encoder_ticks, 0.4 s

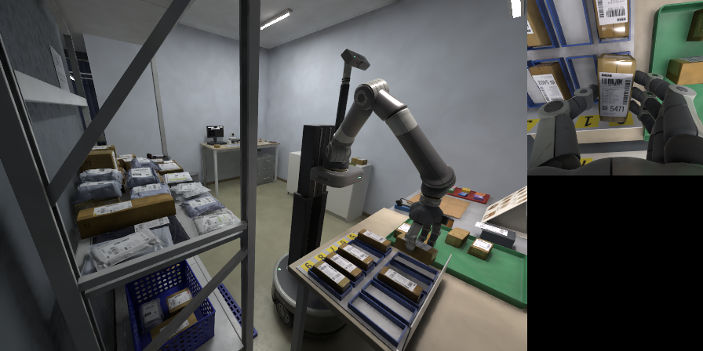R joints 42 37 32 111 -42 46 -87, 545 -136 963, 0 0 -100, 12 99 0, 51, tips 0 -38 176, 30 36 178, 0 36 178, -30 35 178. Torso joints 847. Base. Camera 698 -1014 1434, -76 57 -31, 59 81 3
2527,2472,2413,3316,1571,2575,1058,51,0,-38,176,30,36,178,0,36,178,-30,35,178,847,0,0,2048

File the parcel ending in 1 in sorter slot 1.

2581,2552,2399,3226,1534,2598,886,36,0,-23,172,30,28,177,0,28,177,-30,27,177,847,0,0,2048
